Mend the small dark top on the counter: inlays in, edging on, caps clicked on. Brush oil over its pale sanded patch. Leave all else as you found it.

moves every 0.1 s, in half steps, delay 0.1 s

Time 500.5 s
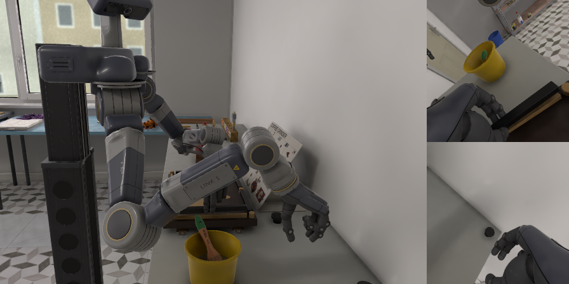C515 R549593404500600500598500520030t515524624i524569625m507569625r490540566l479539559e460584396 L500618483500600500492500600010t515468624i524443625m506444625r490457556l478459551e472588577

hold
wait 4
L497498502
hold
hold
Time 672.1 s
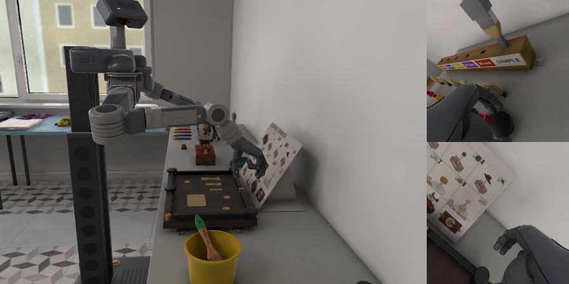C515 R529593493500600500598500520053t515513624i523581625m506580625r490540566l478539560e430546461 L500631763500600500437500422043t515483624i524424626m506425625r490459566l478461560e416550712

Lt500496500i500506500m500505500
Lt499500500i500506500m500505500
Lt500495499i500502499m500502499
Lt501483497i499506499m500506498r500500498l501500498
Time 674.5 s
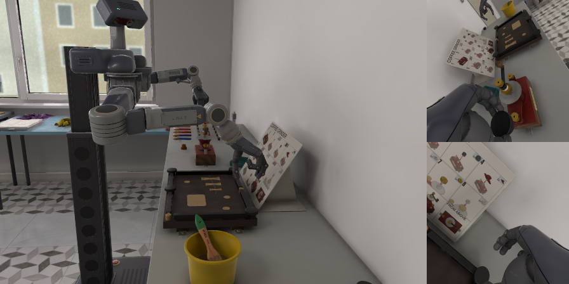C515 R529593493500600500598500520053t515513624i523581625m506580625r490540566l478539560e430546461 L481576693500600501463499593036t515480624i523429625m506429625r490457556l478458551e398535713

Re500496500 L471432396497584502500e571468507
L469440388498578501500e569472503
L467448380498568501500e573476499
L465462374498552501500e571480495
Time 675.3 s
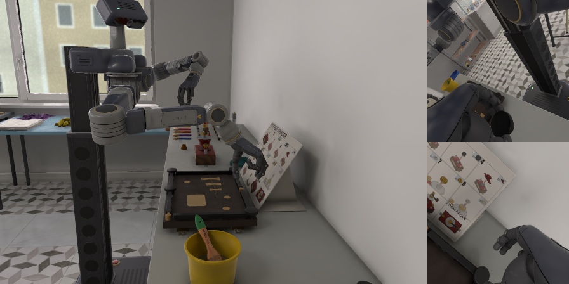C515 R529593493500600500598500520053t515513624i523581625m506580625r490540566l478539560e430546461 L466558638500600501549499587036t515480624i523429625m506429625r490457556l478458551e430522712

L464498368497512499500e600492464
L464500368497512499500e617504447
L464500368497512499500e619490430
L463498366497512499500e614472414
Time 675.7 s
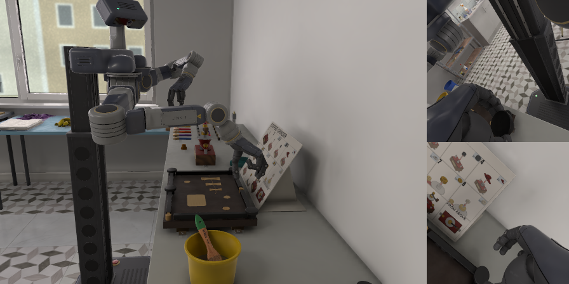C515 R529593493500600500598500520053t515513624i523581625m506580625r490540566l478539560e430546461 L458558609500600501557499582036t515480624i523429625m506429625r490457556l478458551e454519700

L461500367498510501500e606464396
L463512371498510501500e595470386
L465532377497510499500e582486380
L472566398497508499500e564508393
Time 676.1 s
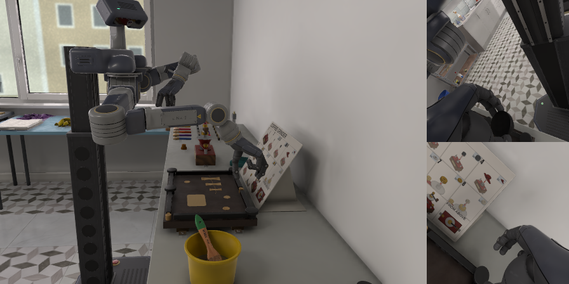C515 R529593492500600500598500520053t515513624i523581625m506580625r490540566l478539560e430545461 L450561581500600502564499576036t515480624i523429625m506429625r490457556l478458551e475512675

L480598426497506499500e547530419
L488618460e532550451
L494628485e520560472
L496626498497500499500e514562480
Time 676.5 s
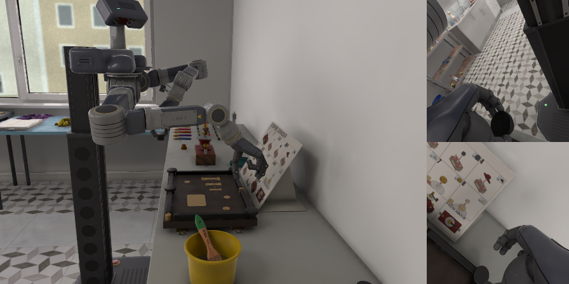C515 R529593493500600500598500520053t515513624i523581625m506580625r490540566l478539560e430545461 L447585571499600501567499574036t515480624i523429625m506429625r490457556l478458551e483521662

L498614501e510558485
L498584501e506544490
L496554500
L498526501
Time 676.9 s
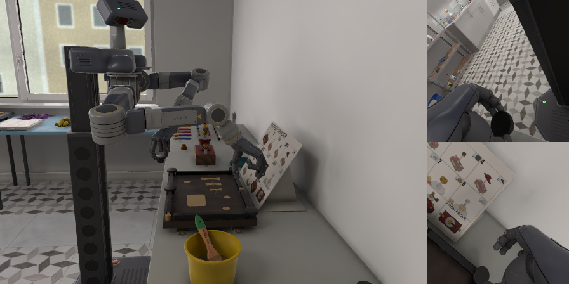C515 R529593493500600500598500520053t515513624i523581625m506580625r490540566l478539560e430545461 L447604571499600501567500574036t515480624i523429625m506429625r490457556l478458551e484529660

hold
hold
hold
hold
hold
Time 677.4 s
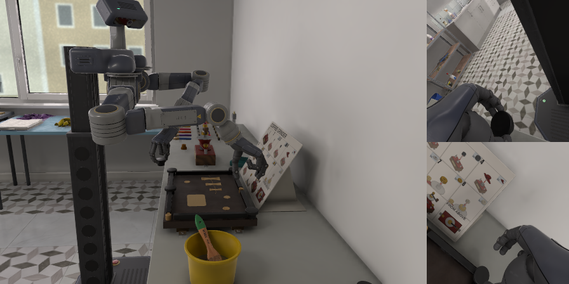C515 R529593493500600500598500520053t515513624i523581625m506580625r490540566l478539560e430545461 L447606571500600500567500574036t515480624i523429625m506429625r490457556l478458551e484532660

L497500502
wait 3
B500498500
B501492500
B502483500
B503474500
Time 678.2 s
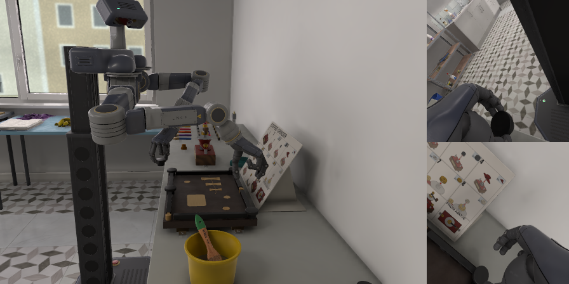C515 R529592492500600500598500520053t515513624i523581625m506580625r490540566l478539560e430545460 L447606570500600500567500574036t515480624i523429625m506429625r490457556l478458551e484532658

B503467500
B504460499
B505453499
Lt502470491i499514497m499513496 B506448500
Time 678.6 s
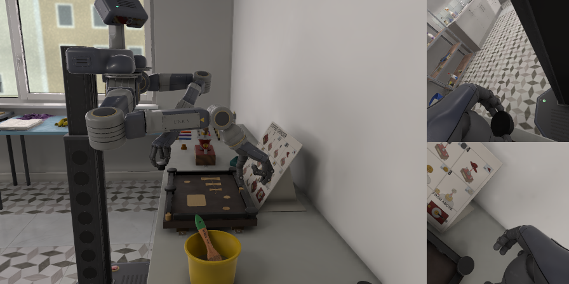C515 R533593475500600500598500520053t515513624i523581625m506580625r490540566l478539560e434546441 L451606553500600500567500574036t515480624i523429625m506429625r490457556l478458551e488532639

B506444500
B506441500
B506439500
L497498502 B506439500
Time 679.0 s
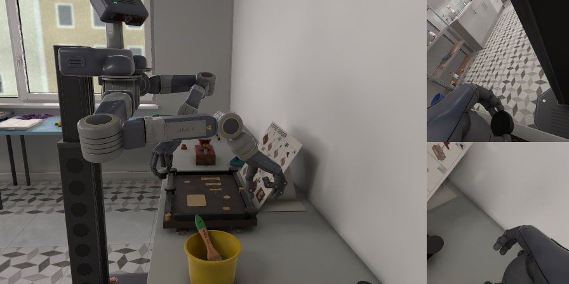C515 R537593453500600500598500520053t515513624i523581625m506580625r490540566l478539560e438546422 L455606532500600500567500574036t515479624i524429625m506429625r490457556l478458551e492532620

B506440499
B506443499
R498496504498500501500 B506446500
B506450500
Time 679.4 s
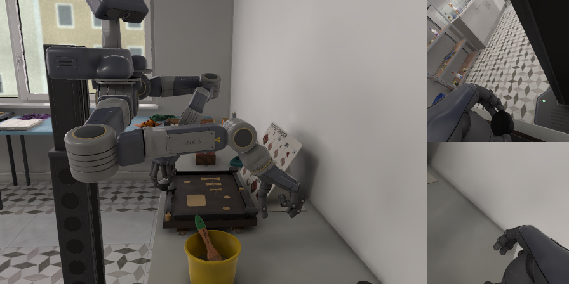C515 R542593427500600500598500520053t515513624i523581625m506580625r490540566l478539560e443545396 L460606505500600501567500574036t515479624i524429626m506428625r490457556l478458551e497531594

B505456500
R498498504 B504463500
B503470500
B502478500
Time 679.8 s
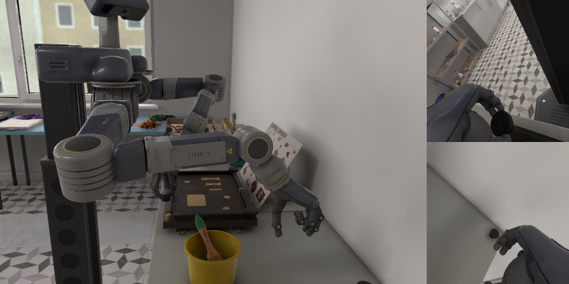C515 R547593406500600500598500520053t515513624i523581625m506580625r490540566l478539560e448545374 L465606484500600501567500574036t515479624i524429626m506428625r490457556l478458551e502531572

B501487500
hold
hold
hold
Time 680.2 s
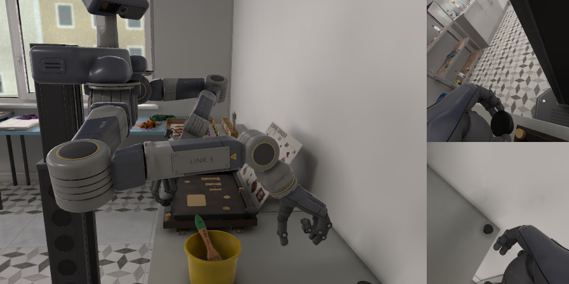C515 R547593401500600500598500520053t515513624i523581625m506580625r490540566l478539560e448545370 L465606480500600501567500574036t515479624i524429626m506428625r490457556l478458551e502531569

hold
hold
hold
hold
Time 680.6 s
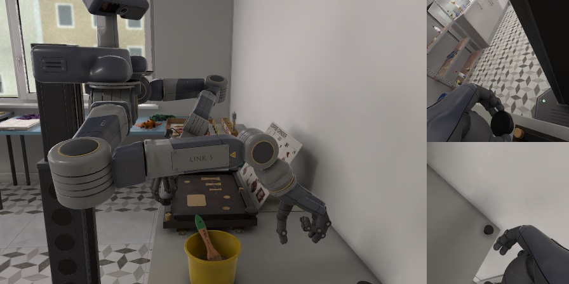C515 R547593402500600500598500520053t515513624i523581625m506580625r490540566l478539560e448545371 L465606480500600500567500574036t515479624i524429626m506428625r490457556l478458551e503531569

hold
L498502504
L500516507
L502530511
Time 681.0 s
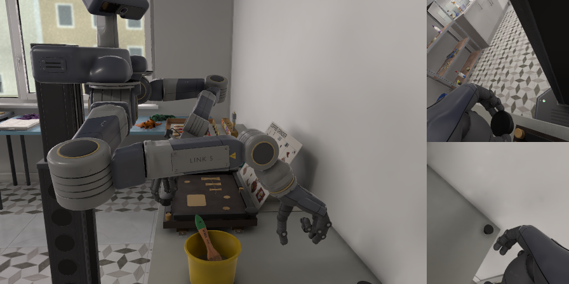C515 R547593401500600500598500520053t515513624i523581625m506580625r490540566l478539560e448545370 L465606480500600500567500574036t515479624i524429626m506428625r490457556l478458551e503532569

L501536509499500498500
L501534506
L499520505
hold
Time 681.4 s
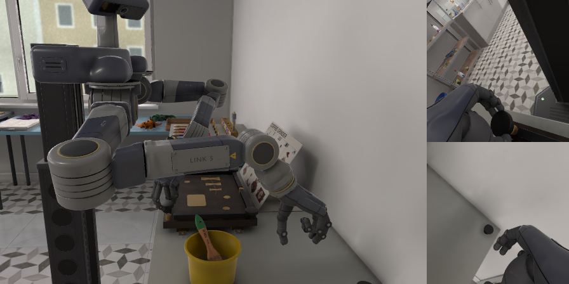C515 R547593401500600500598500520053t515513624i523581625m506580625r490540566l478539560e448545370 L466613481500600500567500574036t515479624i524429626m506428625r490457556l478458551e502536570

hold
hold
L500502500
L500504500e501502497
L498506501e501502497
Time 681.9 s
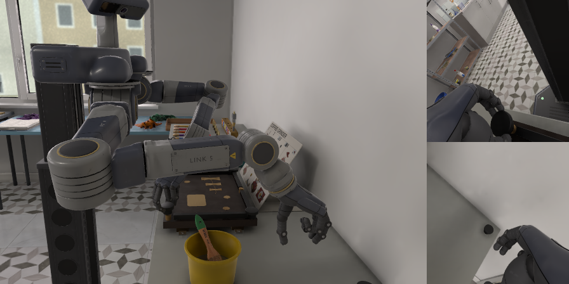C515 R547593401500600500598500520053t515513624i523581625m506580625r490540566l478539560e448545370 L466614482500600500567500574036t515479624i524429626m506428625r490457556l478458551e502537570

L498508501e501502497
L498508501e500506500
L497508502e500506500
L497510502e500508500
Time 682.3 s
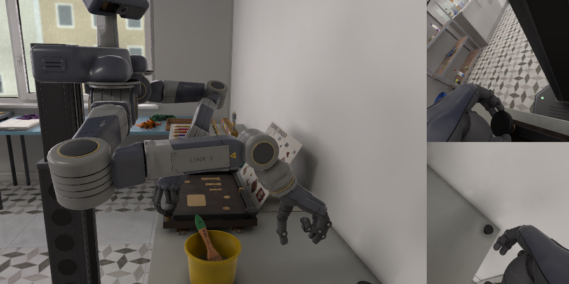C515 R547593401500600500598500520053t515513624i523581625m506580625r490540566l478539560e448545370 L466616481500600500567500574036t515479624i524429625m506429625r490457556l478458551e502538569

R498498501 L497510502e499510498
Le499506498
L498502501
hold
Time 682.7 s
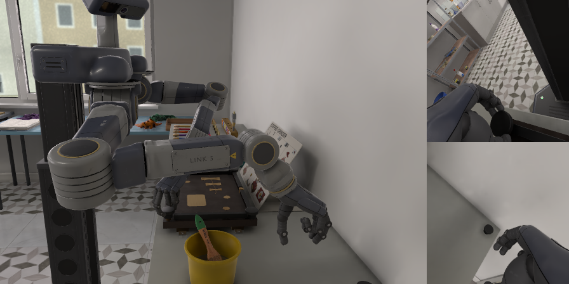C515 R547593401500600500598500520053t515513624i523581625m506580625r490540566l478539560e448545370 L466618482500600500567500574036t515479624i524429626m506428625r490457556l478458551e502539569

hold
L498504501t504467489i497517495m500517494
L498510501t504462486i497520494m500519493
L498514501t504461486
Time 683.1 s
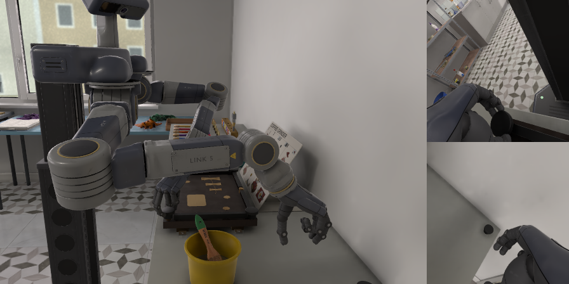C515 R547593401500600500598500520053t515513624i523581625m506580625r490540566l478539560e448545370 L466619481500600500567500574035t515479624i524429625m506429625r490457556l478458551e502540569

L498514504t504461485
L498514504
L499518505
hold
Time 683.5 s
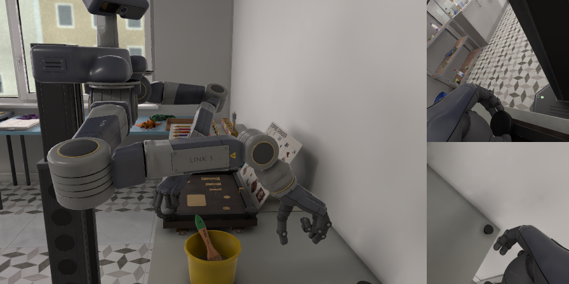C515 R547593401500600500598500520053t515513624i523581625m506580625r490540566l478539560e448545370 L466620481500600499567500574035t515480624i524429625m506429625r490457556l478458551e502541569

hold
L499508503t503470491i498515496m500514495e502500499
L498500501500500500500t501489498i499505499m500505499e501496495
Lt500501500i500499500m500499500
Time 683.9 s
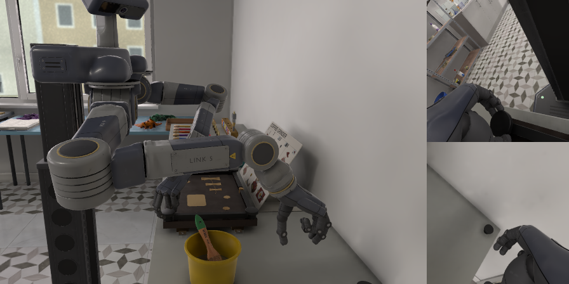C515 R547593401500600500598500520053t515513624i523581625m506580625r490540566l478539560e448545370 L467620481500600500567500574035t515480624i524429625m506429625r490457556l478458551e502540569

L498502501t500502500i500498500m500498500
Lt500502500i500497500m500497500
Lt500503500i500496500m500496500
L497494502i500496500m500496500r500500503l501502503
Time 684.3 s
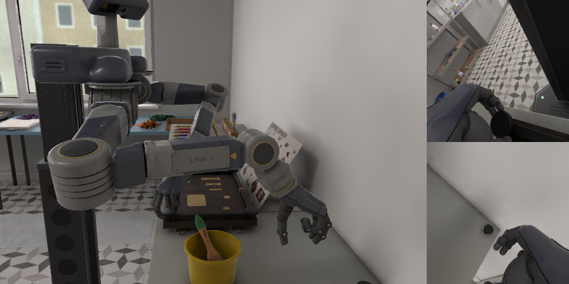C515 R547593401500600500598500520053t515513624i523581625m506580625r490540566l478539560e448545370 L467620481500600499567500574041t515483624i524427625m506427625r490457556l478458551e502540569

L497488502t500501500r500501504l500501503
L498480501r500502507l500501504
L498476501t500495500i500504500m500504500r500502508l501502506
L498476501502500499500t500488500i500512500m500512500
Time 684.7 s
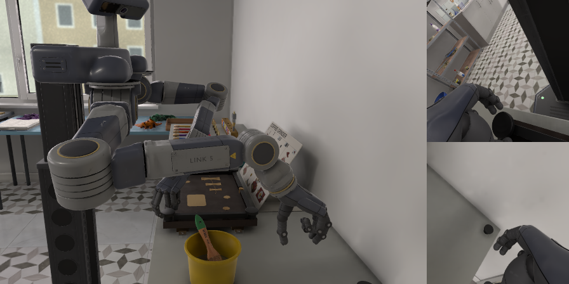C515 R547593401500600500598500520053t515513624i523581625m506580625r490540566l478539560e448545370 L466618481500600499567500574047t515485624i524423625m506423625r490459560l478459554e502539569

L496480500t500488500i500512500m500512500
L496488500503500498500t500490500i500512500m500512500
L498496501t500491500i500505500m500505500
L498500501502500496500t500493500i500505500m500505500
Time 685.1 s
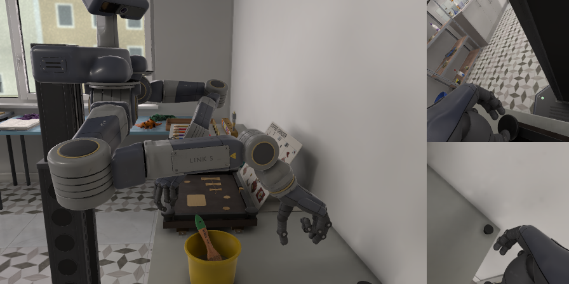C515 R547593401500600500598500520053t515513624i523581625m506580625r490540566l478539560e448545370 L466613481501600501567498574018t515471624i524437626m506437625r490460566l479461559e503535568

L498500501502500496500t500497500i500504500m500503500
Lt500501500i500501500m500501500
L498502501t500493498i499504498m500504498r500500499e501494495
L498506501t499498500i500501500m500501500r500500499
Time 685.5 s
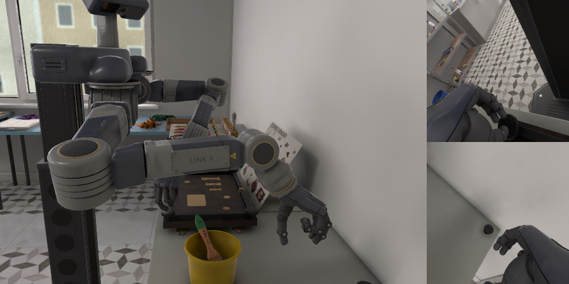C515 R547593401500600500598500520053t515513624i523581625m506580625r490540566l478539560e448545370 L466614481503600503567496574011t515467624i524441625m506441625r490460566l479461559e503534567

L498508501t500493498i499504499m500504499
L498512504t502485495i499508498m500508497r500500497l500499498
L499514505t500502501i500499500m500499500r500500501l500499500
L499518505m500496502r500500501l500500501
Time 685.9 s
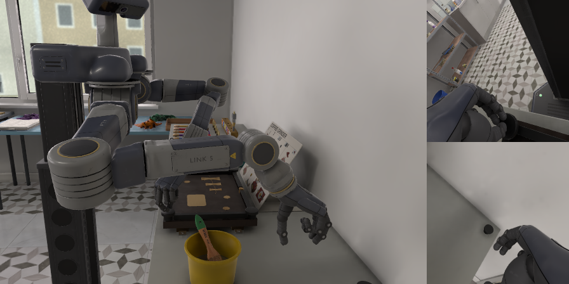C515 R547593401500600500598500520053t515513624i523581625m506580625r490540566l478539560e448545371 L466615481503600503567496574000t516458622i523446624m506446624r490460565l479461559e503535566

L498520504
L501526506t500506501i501495502
L502532508t500507502i501494503m500496502
L502534508i502492503m500495502
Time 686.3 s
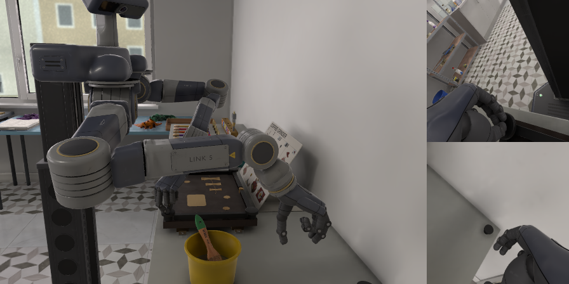C515 R547593401500600500598500520053t515513624i523581625m506580625r490540566l478539560e448545371 L466617481503600502567497574000t515460622i523447623m506445624r490460566l478461560e503536567

Lt500508503i502491503
Li502489503m501494502
Lt499509503i502488504m501494503
Lt499511503i502488504m501494503
L502536508i502487504m501493503
Rt500496500i500504500m500504500 L501530506t499518504i502481504m501488504
R505502501500502500500 L498502501t499521504i502477504m500485504e502496496
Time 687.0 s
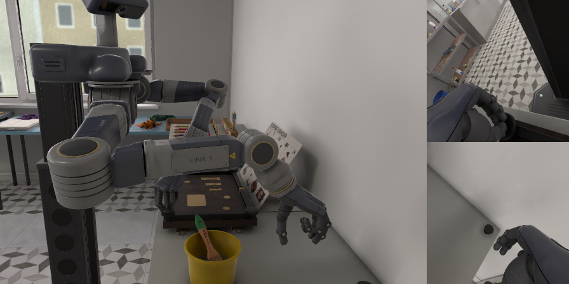C515 R547593401500600500598500520053t515513624i523581625m506581625r490540566l478539560e449545371 L466617481503600502567497575000t515460623i523446624m506444624r490460566l478461560e503536567

R512506505500506500500 L499472503500496500500t499522504i502477504e500480507
R520512507500510500500 L514462543497478502500t500517500i501476501m500483501e481466567
R526514508500514500500 L536466597498458501500t501501499i500499499m500496499e450450627
R534520515500516500500 L544480625498448501500t501495498i499507498m500502498e420456652
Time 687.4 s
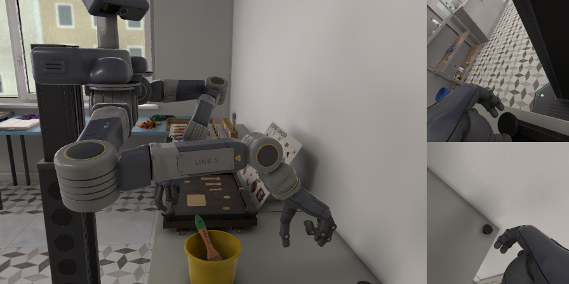C515 R550595401500600500599500515060t515509624i523584625m506584625r490540566l478539560e451546371 L468612484502600502561497579042t514482626i525422627m506427627r490460566l478461560e501532573

R542528517500520500500 L545490627498446501500t500493499i499510499m500506499e400464642
R549534513500524500500 L547494623500446500500t500496499m500504499
R554538510499526498500 L548494620500444500500
R557540510499526498500 L545494620500444500500i500501500e360482589
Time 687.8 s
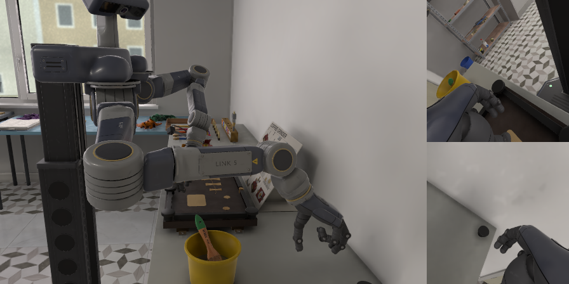C515 R560601404499600500600501500060t515509624i523584625m506584625r490540566l478539560e461548374 L479609512501600501525498597031t515477625i524430626m506430626r490460566l478461560e480523604

R556538513500526500500 L546494621500446500500e361480568
R557538515500526500500 L547496623500446500500
R557538515499526498500 L547496623500446500500
R556536513499526498500 L546494621500446500500e400492515
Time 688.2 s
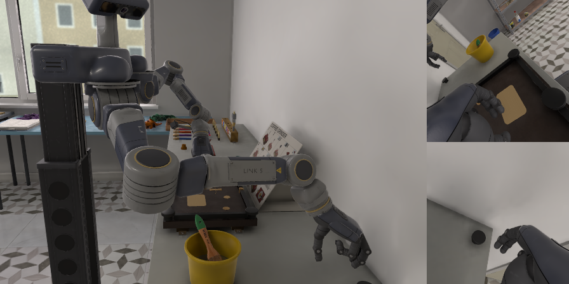C515 R573610407499600500598501481060t515509624i523584625m506584625r490540566l478539560e475552381 L489608538500600501483499599030t515476624i524431626m506431625r490460566l478461560e449521620

R554536512500526500500 L548494620500444500500
R551534512500524500500 L548494620500444500500
R546532510499520498500e552506548 L545494620500446500500e450496497
R537524508499516498500e541502543 L542496610502450499500e470490497
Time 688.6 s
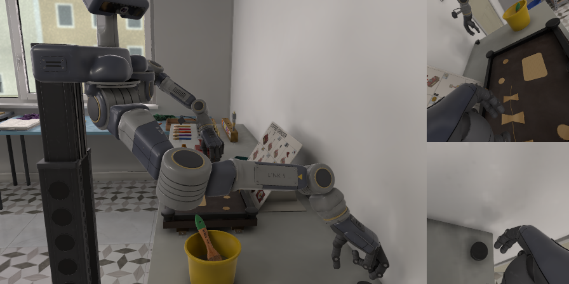C515 R587619410499600500592501460060t515509624i523584625m506584625r490540566l478539560e491555394 L501606568500600499440500580030t515476624i524431626m506431625r490460566l478461560e426520623

R529518506499514498500e533502536 L536496597502456499500e483492498
R519514505500510500500 L526496573500468500500e495494499
R513508502500506500500 L517496545500478500500e502496499
L508498521
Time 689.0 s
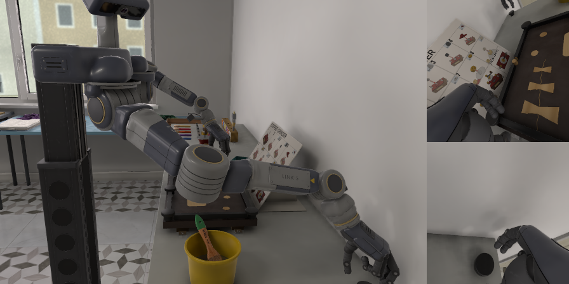C515 R593622411499600500588501453060t515509624i523584625m506584625r490540566l478539560e495555399 L508606586500600499421500561030t515476624i524431626m506431625r490460566l478461560e423519622

R500500500
L497498499502500499500
hold
hold
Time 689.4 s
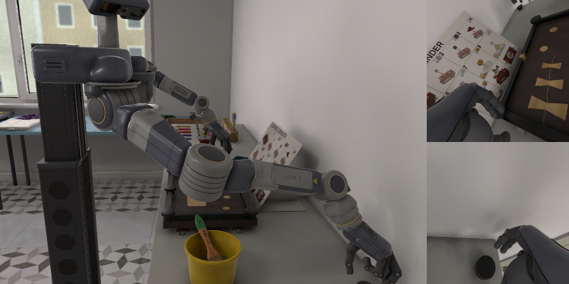C515 R594623411499600500588501452060t515509624i523584625m506584625r490540566l478539560e496555400 L509605589500600500418500557030t515476624i524431626m506431625r490460566l478461560e422519622

hold
hold
L499500498
L498500497
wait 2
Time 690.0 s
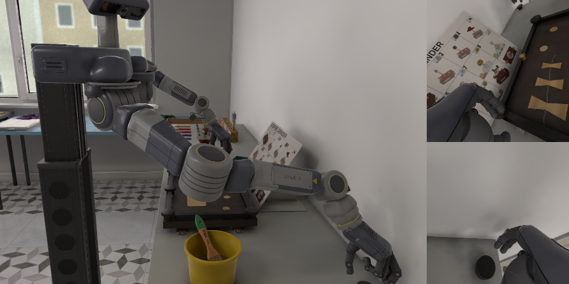C515 R594623411500600500588500452060t515509624i523584625m506584625r490540566l478539560e496555400 L509605588500600500418500557030t515476624i524431626m506431625r490460566l478461560e423519622

hold
R499510498
R503522498499502498500
R502528499
R500526500t500505500i500496500m500496500
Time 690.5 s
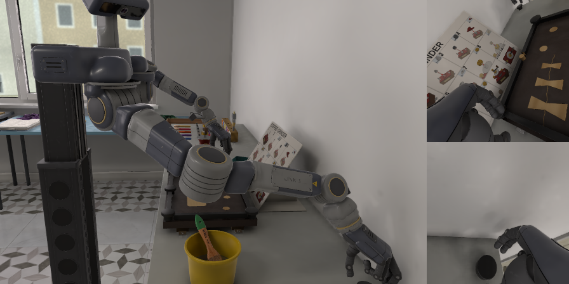C515 R594625411500600500587500451060t515509624i523584625m506584625r490540566l478539560e497557401 L509605588500600500418500557030t515476624i524431626m506431625r490460566l478461560e423519622

R497524499t500506500i500495500m500495500
R497520499i500495500m500495500
Rt500504500i500495500m500495500
Rt500504500i500495500m500495500
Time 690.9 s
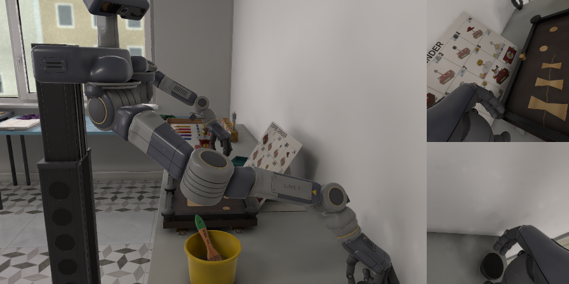C515 R594631411500600500587500451051t515514624i523580625m506580625r490540566l478539560e497559404 L509605588500600500418500557030t515476624i524431626m506431625r490460566l478461560e423519622

Rt500504500i500495500m500495500
Rt500504500i500496500m500495500
R499500498t500504500i500496500m500495500
Rt500499500i500501500m500495500
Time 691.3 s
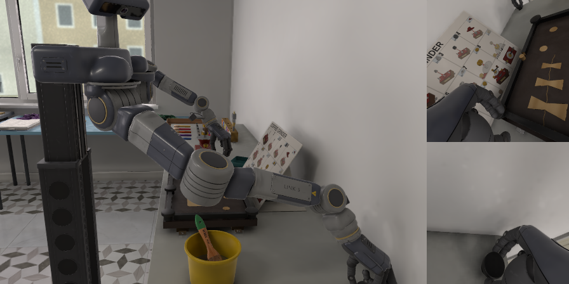C515 R594631411500600500587500451040t515518625i523573625m506572626r490540566l478539560e497559404 L509605588500600500418500557030t515476624i524431626m506431625r490460566l478461560e423519622

Rt501506499i500498500m500498499
Rt502518496i500493498m500493497r500500498l500501498
Rt502527494i499488498m500490496r500500497l501500497
Rt501520496i499491498m500491497r500500497l501501497
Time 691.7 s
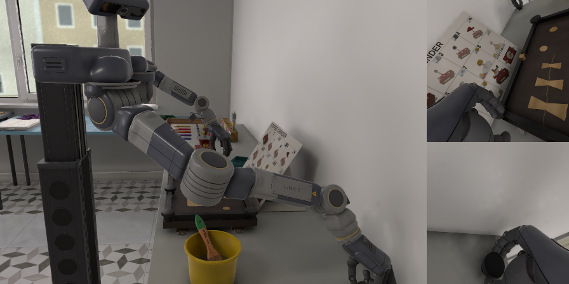C515 R594631411500600500587500451037t515520624i524573625m506571625r490540564l478539558e497559404 L509605588500600500418500557030t515476624i524431626m506431625r490460566l478461560e423519622

R497496502t501521495i499490498m500490497r500500497l501501497
R493480509502498499500i499489498m500489497r500500497
R488464519502496499500t501522495r500500497l500500498
R472460547500494500500r500500497l500500498e491484480
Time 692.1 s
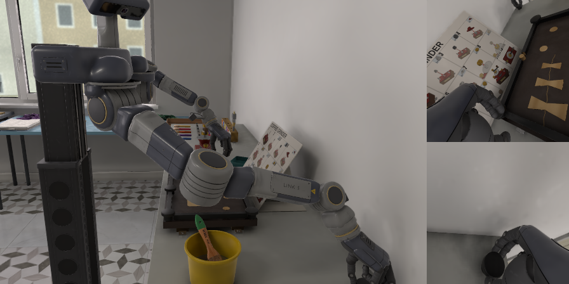C515 R594629412501600500588500452037t515520624i524572625m507572625r490540561l479540555e497559403 L510605588500600500418500557030t515476624i524431626m506431625r490460566l478461560e423519622

R454462580500490500500t502523494m499488496l500500498e491488480
R443466603500486500500t502524494i498488498m499487496r500501498l500501498e492494486
R437474614500484500500t503527492i498486497m499486495l500501498e498500497
R436478616500482500500t503528492r500501499e506498506
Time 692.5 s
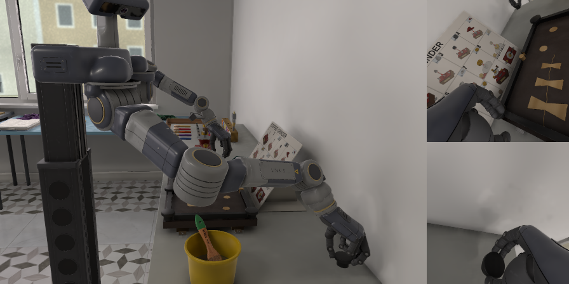C515 R582620434501600500592499461036t515520624i524572625m506571625r490541557l478541552e494557398 L509605588500600500418500557030t515476624i524431626m506431625r490460566l478461560e423518622

R436478616501482502500r499501499l500501499
R435476615501484502500
R435478615501484502500e523502531
R436478616501484502500t502528492r500502499e530496538
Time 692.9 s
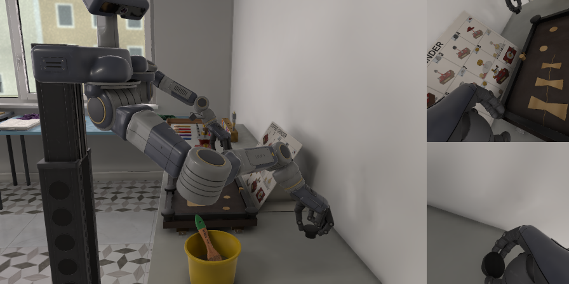C515 R571616456501600500596499471036t515521624i524572625m506571625r490542557l478542551e496557401 L509605588500600500418500557030t515476624i524431626m506431625r490460566l478461560e423518622

R438478615500484500500e533496548
R437478614500484500500e532498555 L499498498
R437478614500482500500e533498564
R435478615501482502500e533498571
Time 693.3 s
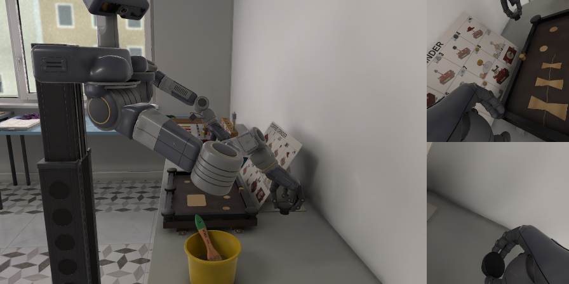C515 R556611485501600500599499485036t515521624i524572625m506571625r490543556l478542551e504557414 L510605588500600500418500557030t515476624i524431626m506431625r490460566l478461560e423518622

R435478615501484502500e532496581
R437478614500484500500e528494588
R437480614500484500500e523494593
R437482614501484502500e516494598
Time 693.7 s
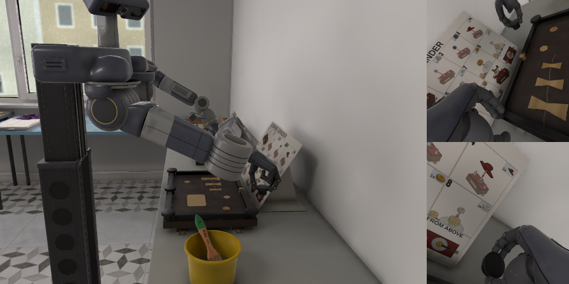C515 R542607511501600500600499498036t515521624i524572625m506571625r490543556l478542551e510555433 L510605588500600500418500557030t515476624i524431626m506431625r490460566l478461560e423518622

R438486611501484502500e508494597
R443506601502486499500e499502589
R453528581502488499500e491510575
R472540547500492500500
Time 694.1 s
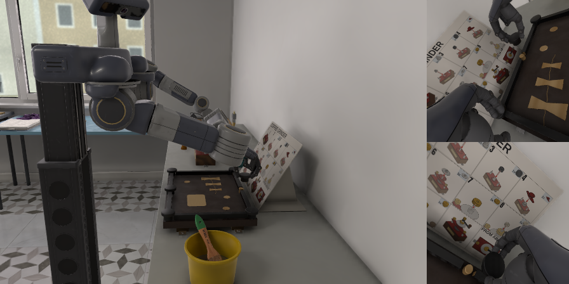C515 R531608534500600500600500508036t515521624i524572625m506571625r490543556l478542551e510556453 L509605589500600500418500557030t515476624i524431626m506431625r490460566l478461560e423518622

R489538513
R497524499
R500508496
hold
